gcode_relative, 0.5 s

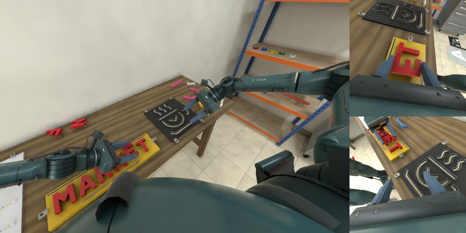R 451 -232 118, 6 79 -61, 100 -9 0, 77. L 398 65 56, 29 -75 -59, -93 -36 1, 66. Base. Head -20 46. Camera 105 -28 505, 65 -24 -72, -35 -94 0

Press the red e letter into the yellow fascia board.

T2 G91 G1 X0.0 Y-0.4 Z-10.5 A0.0 B0.0 C0.0 S55.9
